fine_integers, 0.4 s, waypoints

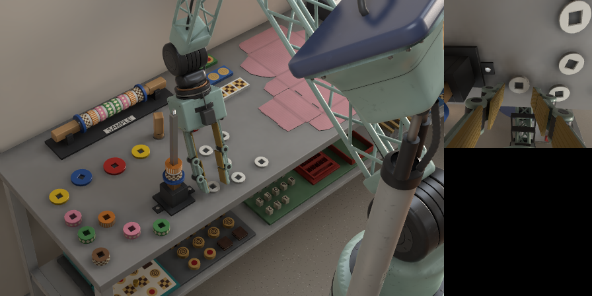R 589 8 38, -44 6 -90, -13 -99 0, 50. Base. Camera -367 886 1463, 51 -48 -71, -65 -76 4
58931,760,3769,-30196,2015,7032,5000,0,0,0

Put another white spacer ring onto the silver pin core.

58931,760,3169,-30213,2015,6960,3099,0,-59,-1
